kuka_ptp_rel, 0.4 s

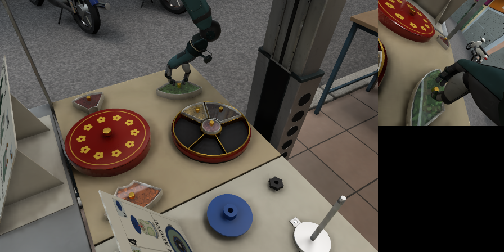R joints 26 93 117 -67 0, 341 -122 58, 0 0 -100, 90 -44 0, 25, tips 15 27 124, 24 67 125, 6 67 125. Torso joints 965. Base. Camera 700 705 701, -31 -64 -70, -90 44 1

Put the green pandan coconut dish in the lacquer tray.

PTP_REL {A1 0.13, A2 1.07, A3 -1.02, A4 0.20, A5 0.23}
GRIP(25.0)
